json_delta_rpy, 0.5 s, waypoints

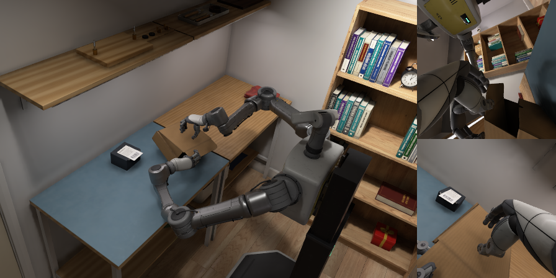R 699 -31 984, 24 1 -97, 97 4 24, 49, tips 13 18 134, 25 83 135, 6 84 135, -11 84 131. L 616 39 920, 32 -93 -16, 88 36 -32, 24, tips 15 -30 134, 25 -71 136, 7 -71 135, -11 -71 131. Base. Camera -189 1282 2161, 40 -69 -60, -82 -56 10

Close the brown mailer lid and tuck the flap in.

{"right": {"position": {"x": 74.7, "y": 15.0, "z": 0.0}, "rotation": {"roll": 0.0, "pitch": 4.6, "yaw": 2.3}, "grip": 0.48, "thumb": {"thumb_x": 0.0, "thumb_y": -0.2, "thumb_z": 0.0}, "index": {"index_x": 0.0, "index_y": -0.2, "index_z": 0.0}, "middle": {"middle_x": 0.0, "middle_y": 0.1, "middle_z": 0.0}, "ring": {"ring_x": 0.0, "ring_y": 0.2, "ring_z": 0.0}}, "left": {"position": {"x": 0.4, "y": -0.3, "z": 0.0}, "rotation": {"roll": 0.0, "pitch": 0.1, "yaw": -0.2}, "grip": 0.09, "thumb": {"thumb_x": 1.0, "thumb_y": -6.1, "thumb_z": -1.1}, "index": {"index_x": -0.1, "index_y": 5.5, "index_z": -1.2}, "middle": {"middle_x": 0.0, "middle_y": 0.1, "middle_z": 0.8}, "ring": {"ring_x": 0.0, "ring_y": 0.6, "ring_z": 0.0}}, "base": {"forward": -0.3, "left": 0.0, "turn_left": 0.0}}
